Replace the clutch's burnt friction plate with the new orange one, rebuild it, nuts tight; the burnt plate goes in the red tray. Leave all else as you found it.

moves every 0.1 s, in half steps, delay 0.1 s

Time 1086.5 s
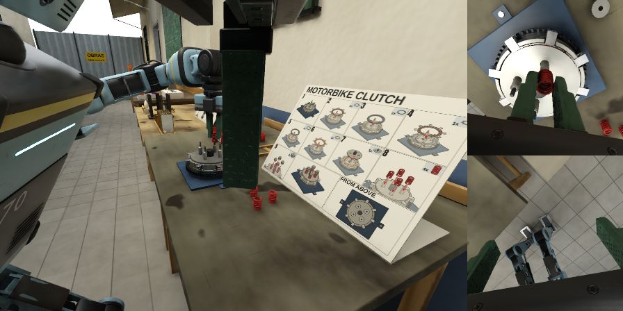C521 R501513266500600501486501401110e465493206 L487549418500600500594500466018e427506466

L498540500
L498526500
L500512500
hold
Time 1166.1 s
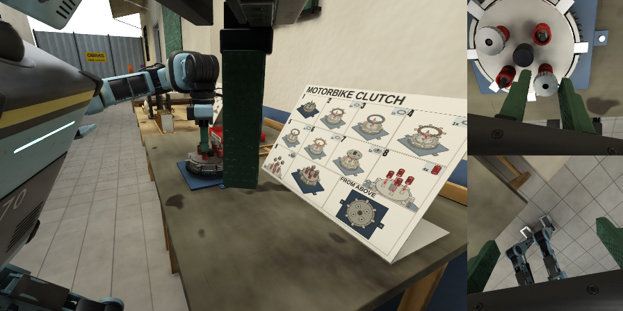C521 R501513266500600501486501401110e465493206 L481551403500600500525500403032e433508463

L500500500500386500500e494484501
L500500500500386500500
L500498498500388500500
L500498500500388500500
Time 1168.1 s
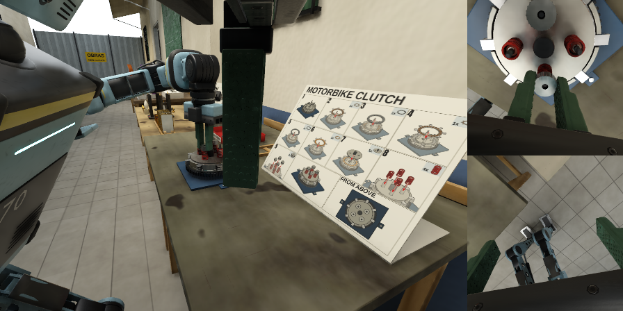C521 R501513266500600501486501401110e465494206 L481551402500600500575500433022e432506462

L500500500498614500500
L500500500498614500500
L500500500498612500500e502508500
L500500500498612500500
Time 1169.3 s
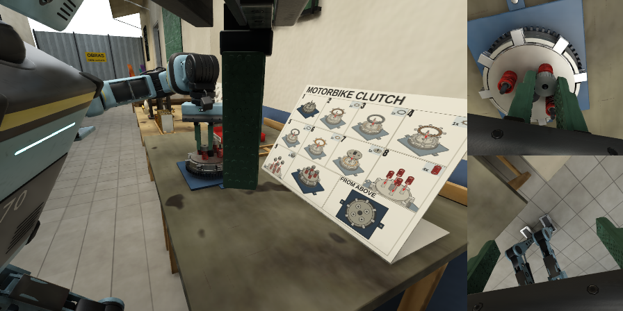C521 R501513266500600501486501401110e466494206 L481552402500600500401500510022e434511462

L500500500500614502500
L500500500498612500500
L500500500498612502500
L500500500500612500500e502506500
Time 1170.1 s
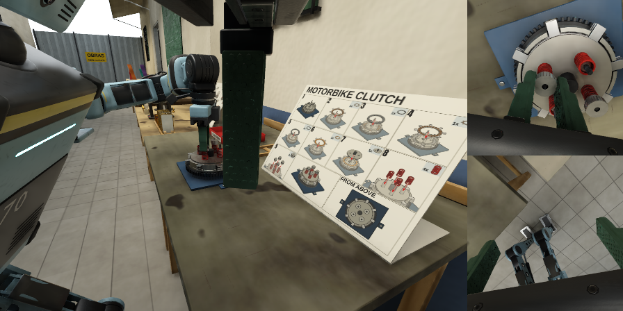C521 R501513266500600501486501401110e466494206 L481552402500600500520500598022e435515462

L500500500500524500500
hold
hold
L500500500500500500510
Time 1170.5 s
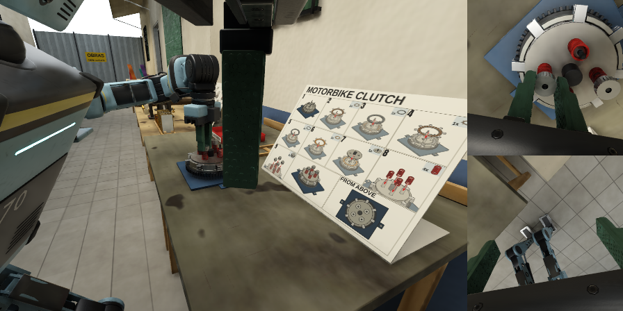C521 R501513266500600501486501401110e466494206 L481552402500600500548500588022e435515462

hold
hold
hold
L500500500500492500500
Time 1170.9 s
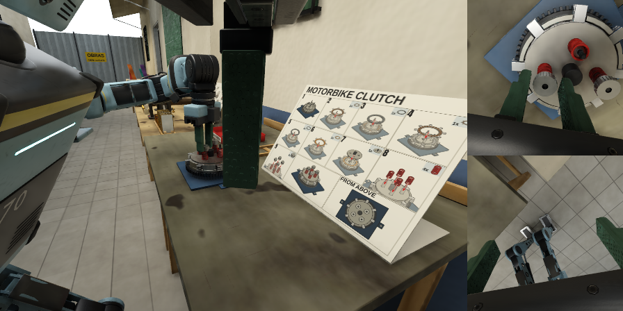C521 R501513266500600501486501401110e465494206 L481552402500600500548500588032e435515462

L500500500500454500500
L500500500500412500500e498490500
L500500500500392500500
L500500500500388500500
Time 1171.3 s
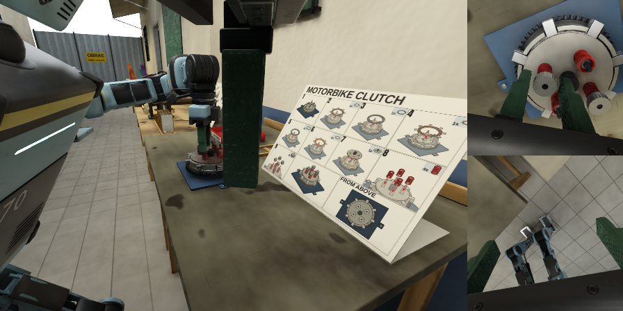C521 R501513266500600501486501401110e465494206 L481552402500600500506500600032e434515462

L500502500500386500500e498490500
L500500500500386500500
L500498500502388500500
L500500500502388500500
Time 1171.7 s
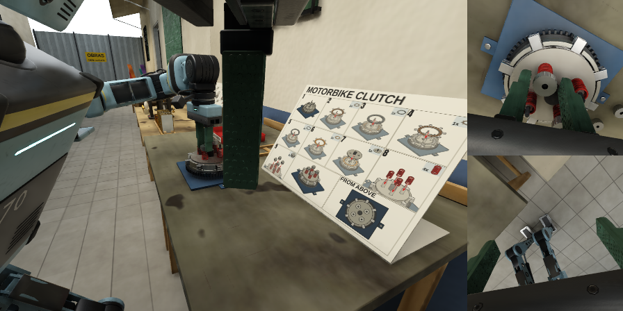C521 R501513266500600501486501401110e466494206 L481552402500600500430500571032e434513462

L500500500500388500500e498490500
L500500500500386500500
L500500500500386500500
L500500500500388500500e500490500
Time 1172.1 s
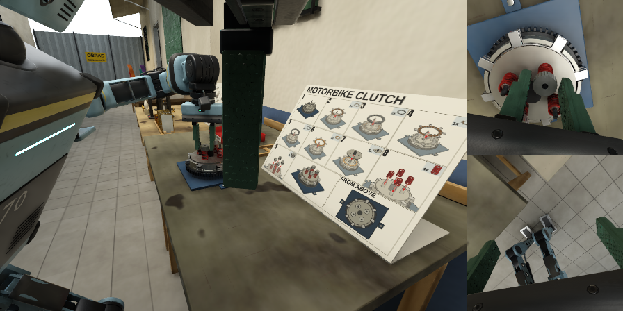C521 R501513266500600501486501401110e466494206 L481552402500600500400500495032e433511462

L500500500500388500500
L500498500500386500500
L500500500500388502500e500490498
L500500500502388502500
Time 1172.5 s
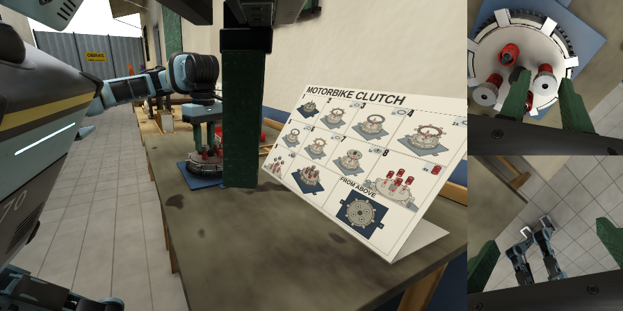C521 R501513266500600501486501401110e465494206 L481552402500600500436500423032e433510463

L500500500502386500500
L500502500500388500500e496492500
L500500500500388500500
L500498500502388500500
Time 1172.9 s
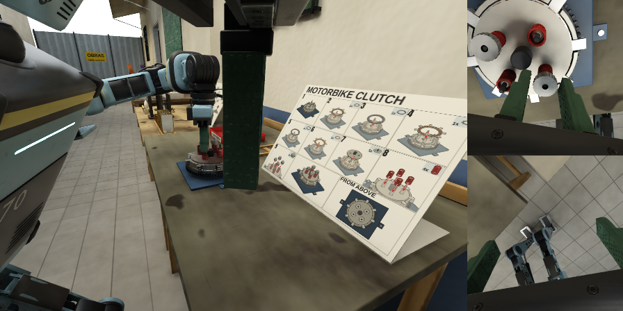C521 R501513266500600501486501401110e465494206 L481552402500600500515500401032e433508462

L500498500502388500500e494486503
L500500500500386500500
L500500500500388500500
L500502500500388500500e496490500
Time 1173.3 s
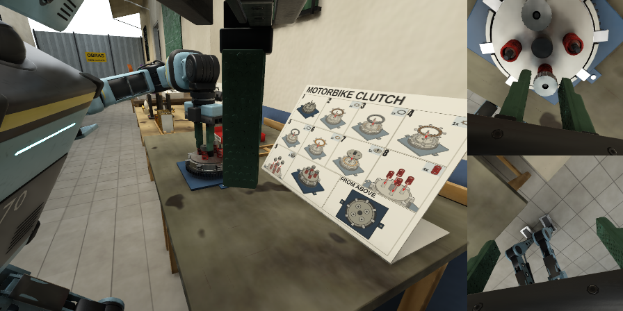C521 R501513266500600501486501401110e466494206 L481551402500600500583500445032e432506462

L500500500502388500500
L500498500502396500500
L500500500500434500500
L500500500500474500500
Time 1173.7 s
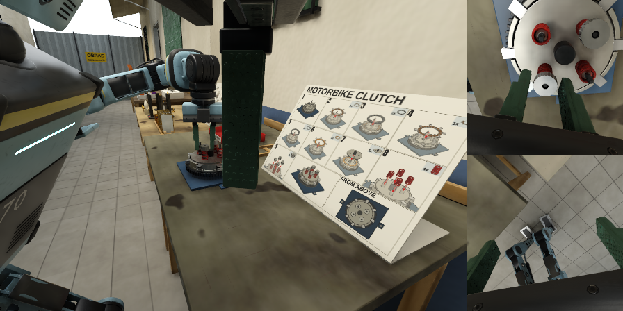C521 R501513266500600501486501401110e465494206 L481552402500600500598500519032e432504462

hold
L500500500500500500478
hold
hold
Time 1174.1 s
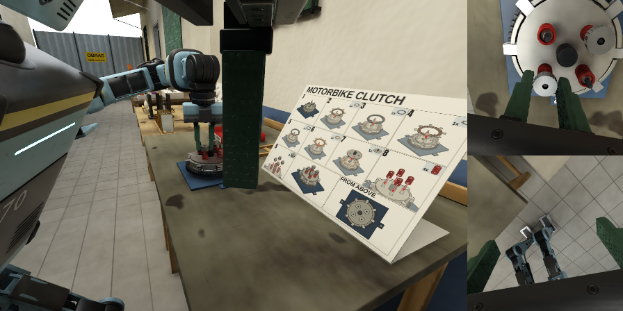C521 R501513266500600501486501401110e465494206 L481552402500600500597500524023e432504462

hold
L500500500500508500500
L500500500500548500500
L500500500500590500500e500506502
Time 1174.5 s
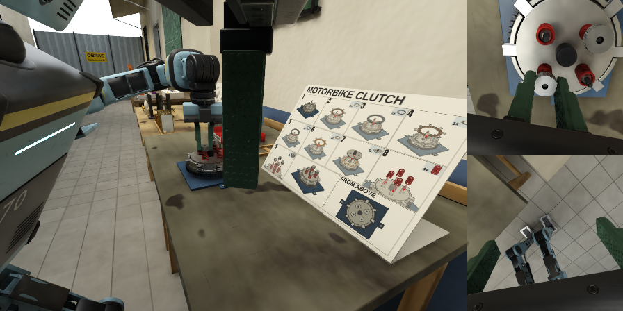C521 R501513266500600501486501401110e465494206 L481552402500600500598500518022e432504462

L500500500498608500500
L500500500498612500500e500508502
L500500500498612500500
L500500500498612500500e502508500
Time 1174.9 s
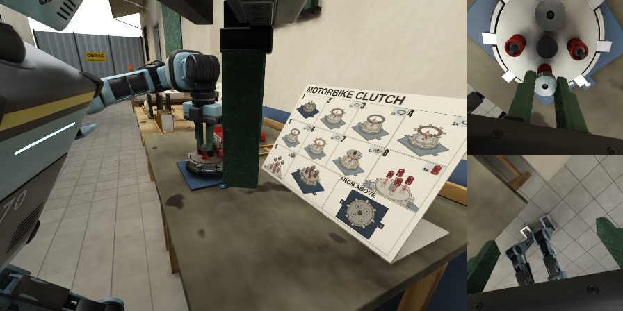C521 R501513266501600501486501401110e465494206 L481552402500600500581500442022e432506462

L500500500498612500500
L500500500500612500500
L500500500500614500500e502506500
L500500500498614500500
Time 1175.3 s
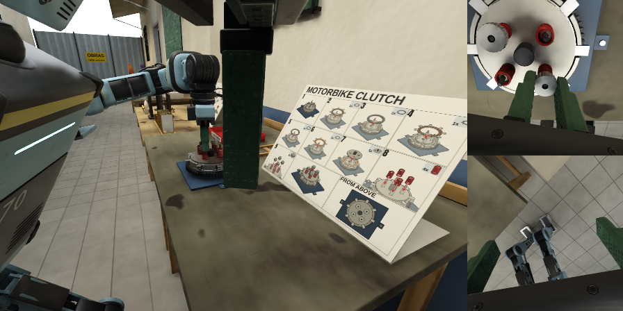C521 R501513266500600501486501401110e465494206 L481552402500600500511500401022e433508462

L500500500498612500500
L500500500498612500500e498506502
L500500500498612500500
L500500500498614500500
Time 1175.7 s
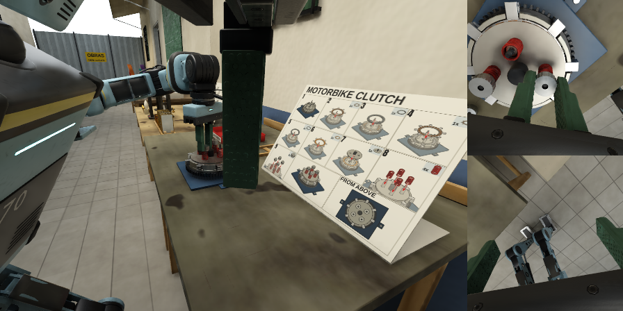C521 R501513266500600501486501401110e465494206 L481552402500600500434500425022e433509462

L500500500498614500500e502508500
L500500500498614500500
L500500500498612500500
L500500500500612500500e502508500
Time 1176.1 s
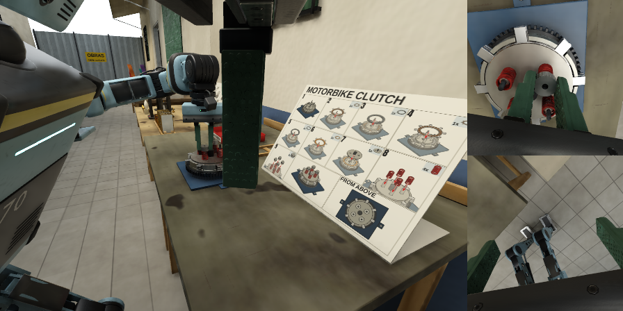C521 R501513266500600501486501401110e466494206 L481552402500600500400500499022e433511462

L500500500500612500500
L500500500500612500500e500502500
L500500500500614500500
L500500500500614502500
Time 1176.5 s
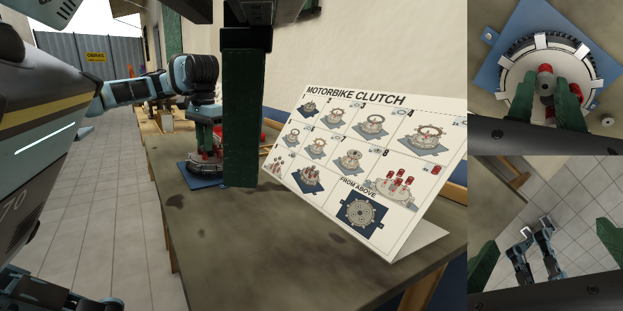C521 R501513266501600501486501401110e465494206 L481552402500600500433500574022e434513462

L500500500500612502500
L500500500498612500500e500504500
L500500500498612500500
L500500500498606500500
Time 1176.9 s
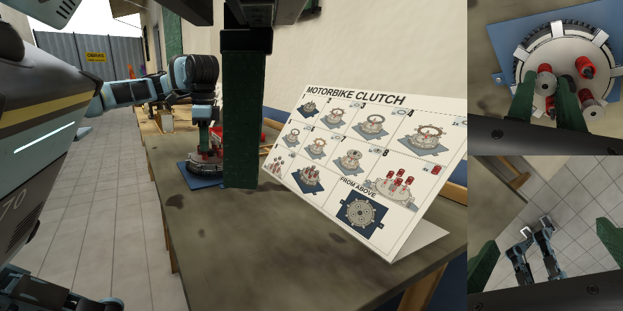C521 R501513266500600501486501401110e465493206 L481552402500600500509500600022e434514462

L500500500498566500500
L500500500500524500500
hold
hold
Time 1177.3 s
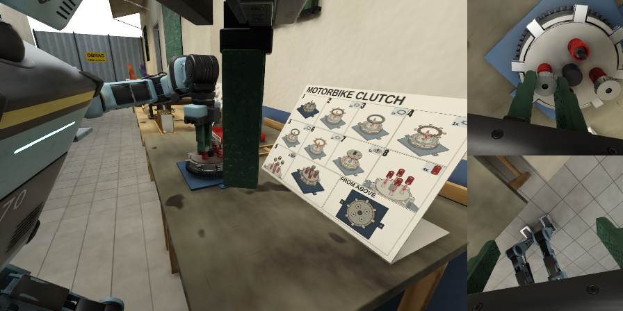C521 R501513266500600501486501401110e465494206 L481552402500600500548500588022e435516462

L500500500500500500510
hold
hold
hold
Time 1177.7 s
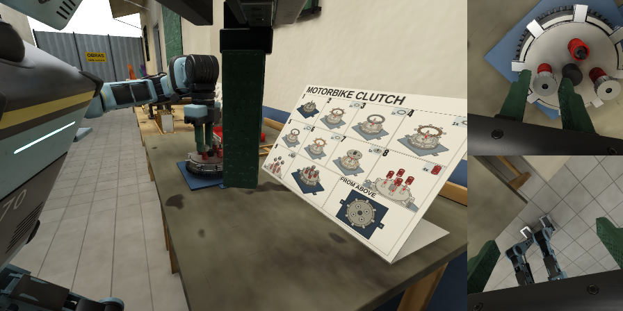C521 R501513266500600501486501401110e465494206 L481552402500600500548500588032e435516462

L500500500500474500500
L500500500500430500500e500494500
L500500500500400500500
L500500500500388500500e498490500
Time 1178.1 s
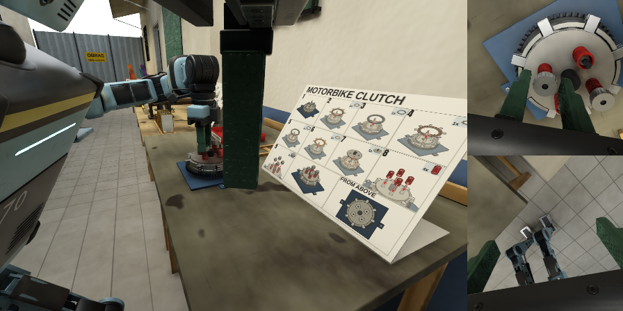C521 R501513266500600501486501401110e466494206 L481552402500600500516500599032e435515462

L500498500500388500500
L500500500500388500500
L500502500500388500500e498492500
L500500500502386500500
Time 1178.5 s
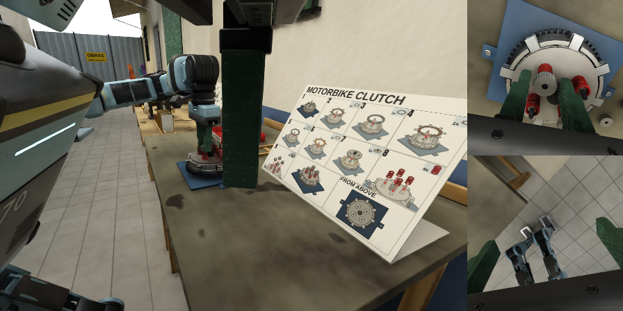C521 R501513266500600501486501401110e466494206 L481552402500600500438500578032e434514462

L500500500502388500500
L500500500500388500500e498490500
L500500500500388500500
L500500500500388500500
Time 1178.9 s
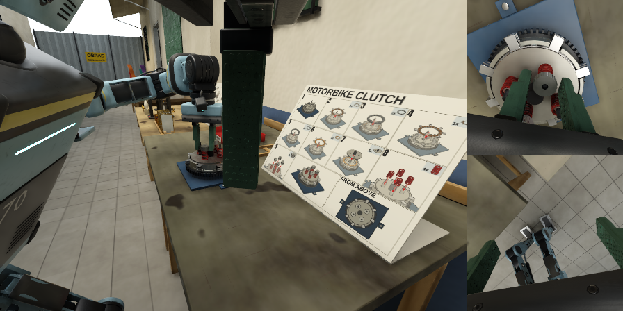C521 R501513266500600501486501401110e466494206 L481552402500600500400500506032e434512462

L500500500500386500500e498492502
L500500500500388500500
L500500500500388500500e496490500
L500500500500386502500
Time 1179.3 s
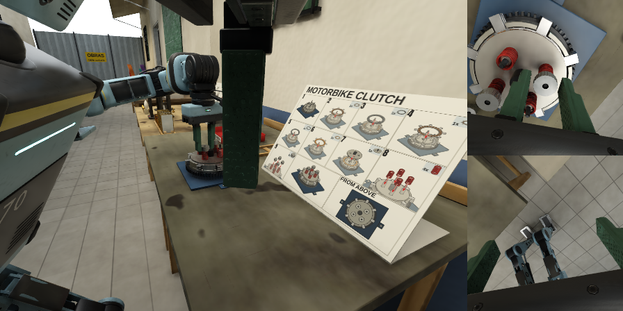C521 R501513266500600501486501401110e466494206 L481552402500600500429500430032e433510463

L500498500500388502500
L500500500502388500500e500490498
L500500500502412500500
L500500500500456500500
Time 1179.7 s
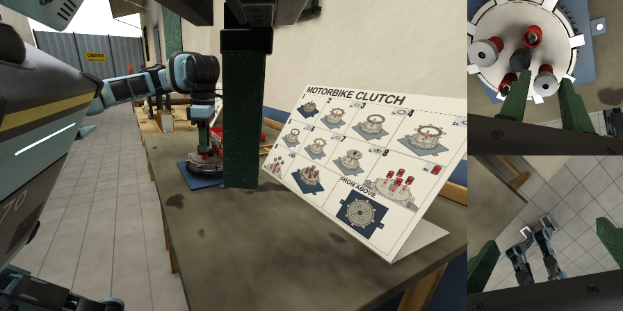C521 R501513266500600501486501401110e466494206 L481552403500600500503500400032e433508462

hold
L500500500
L500500500500502500478
hold
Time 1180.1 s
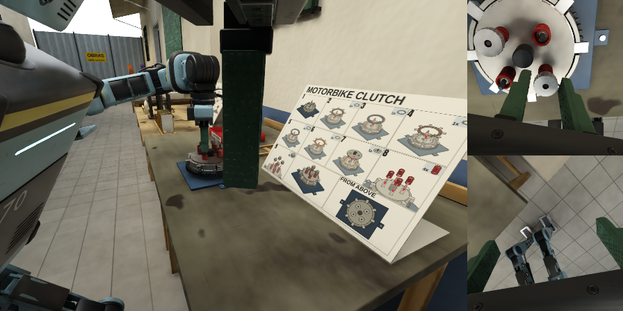C521 R501513266500600501486501401110e465494206 L481552403500600500513500401031e433508462

L500500500
hold
L500500500500524500500
L500500500500568500500e498500502
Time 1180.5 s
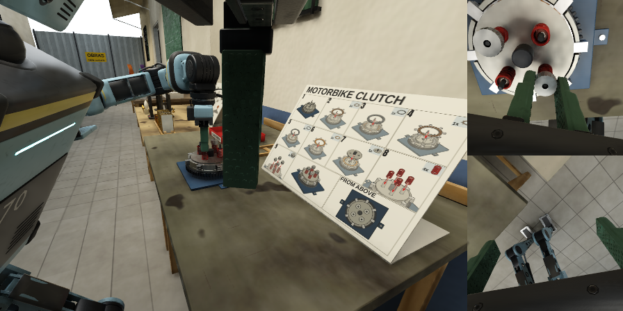C521 R501513266500600501486501401110e465494206 L481552402500600500511500401023e433508462

L500500500500602500500
L500500500498612500500
L500500500498612500500e500506500
L500500500500612500500
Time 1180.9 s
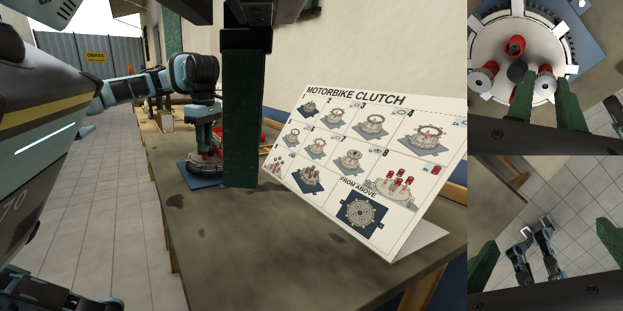C521 R501513266500600501486501401110e465494206 L481552402500600500442500418023e433509462

L500500500500614500500
L500500500498614500500
L500500500498612500500e502504500
L500500500498612500500
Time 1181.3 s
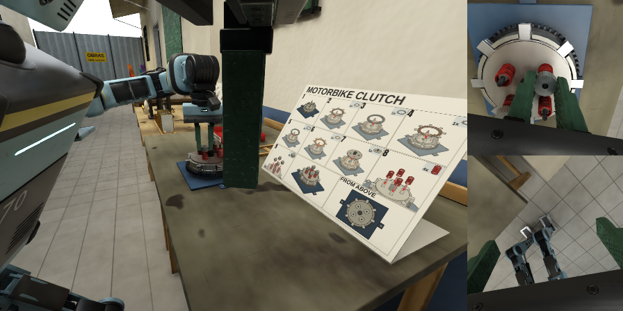C521 R501513266500600501486501401110e466494206 L481552402500600500401500489022e433511462

L500500500500614500500
L500500500500614500500
L500500500498612500500e500504500
L500500500498612500500
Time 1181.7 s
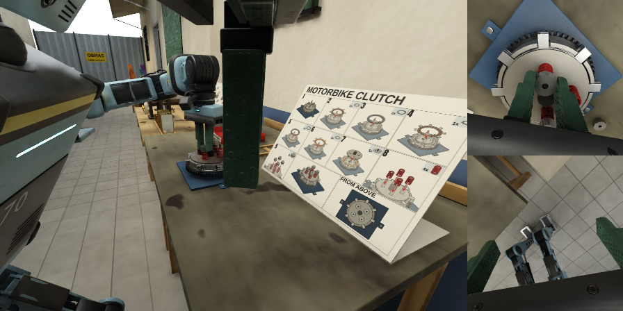C521 R501513266500600501486501401110e466494206 L481552402500600500425500566022e434513462

L500500500498612500500
L500500500500612500500e502508500
L500500500500614500500
L500500500498614500500
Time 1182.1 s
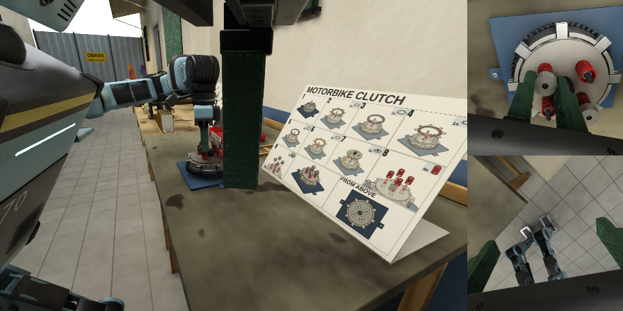C521 R501513266500600501486501401110e466494206 L481552402500600500498500600022e434514462

L500500500498590500500e500504500
L500500500500548500500
hold
hold
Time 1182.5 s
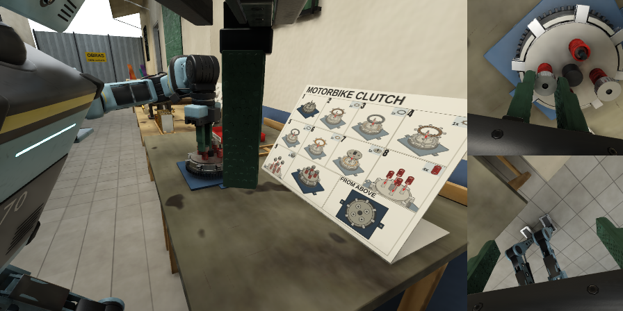C521 R501513266500600501486501401110e466494206 L481552402500600500547500588023e435515462

L500500500500502500511
hold
hold
hold
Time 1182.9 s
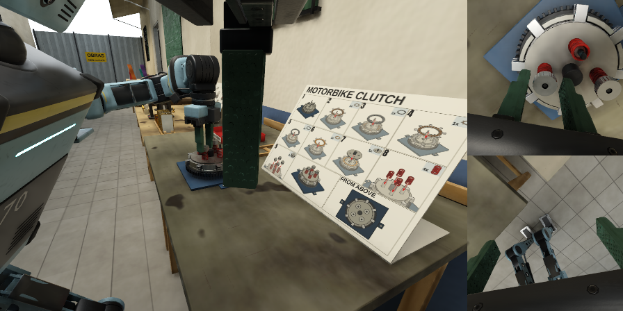C521 R501513266500600501486501401110e466494206 L481552402500600500547500588034e435515462

L500498500
L500488500
L500474504500498500500
L500470518500488500500
L502474538500478500500
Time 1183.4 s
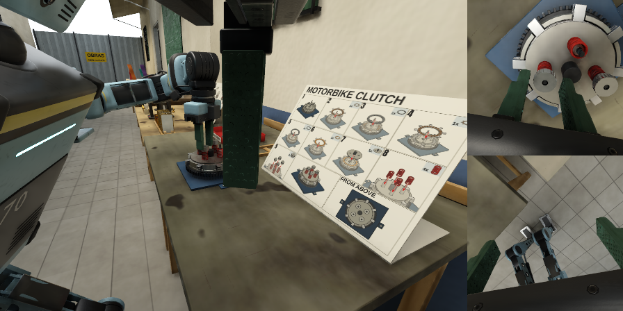C521 R501513266500600501486501401110e466494206 L481549403500600500547500588034e435514462

L502484562500474500500
L504494582500472500500
L503500594500472500500e443500530
L504502598500472500500
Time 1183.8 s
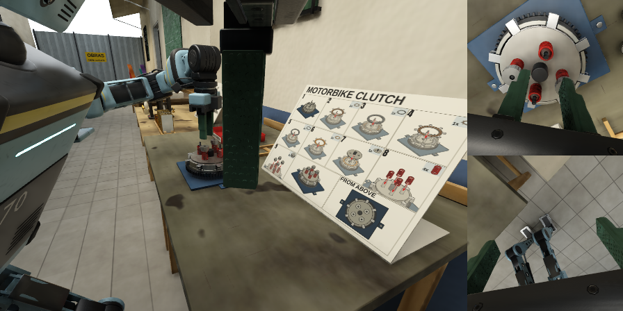C521 R501513266500600501486501401110e466494206 L481545415500600500530500595034e427514466

L506500598500472500500
L506504596502472500500
L505518590502472500500
L502536580502474500500
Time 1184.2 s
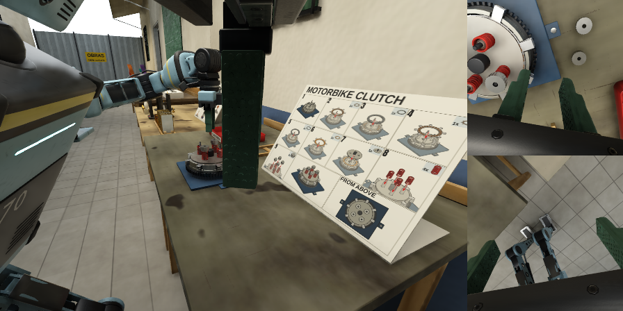C521 R501513266500600501486501401110e465494206 L482546436500600500510500600034e417515471

L501556554500474500500
L501564526500472500500
L501556508502472500500e490510503
L500540500502466500500e490504503
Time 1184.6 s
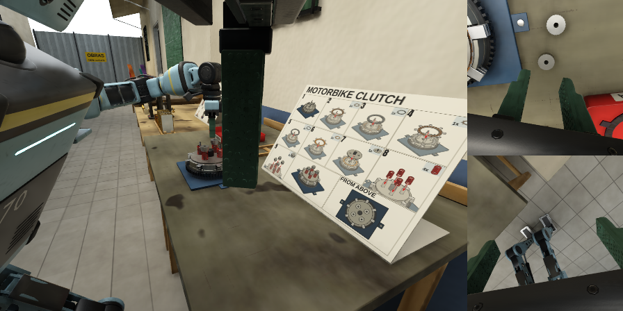C521 R501513266500600501486501401110e465494206 L482556448500600499489501599034e411519473

L500518498500438500500e498502500
L500506500500414500500e500502500
L500500500500436500500
hold
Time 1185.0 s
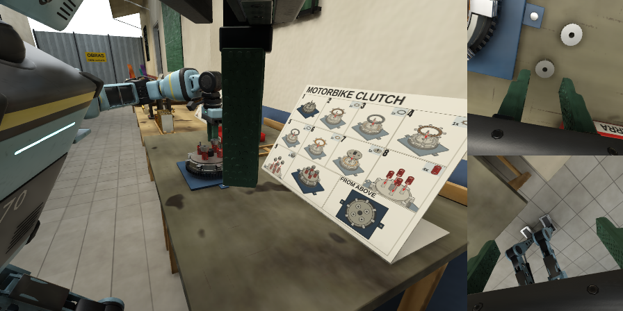C521 R501513266501600501486501401110e465494206 L482562449500600500448500585034e410519473

hold
hold
L502526500
L502550500
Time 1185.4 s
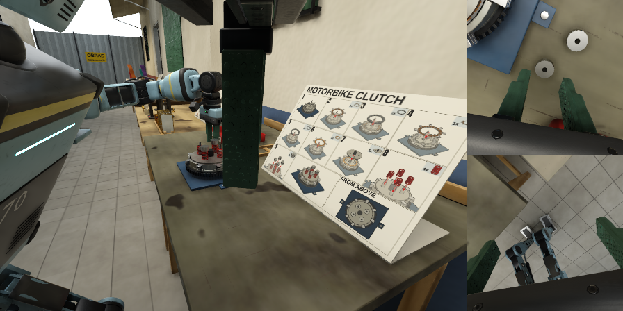C521 R501513266500600501486501401110e466494206 L482562449500600500439500579034e410519473

L498552500
L498538500
L500522500
hold
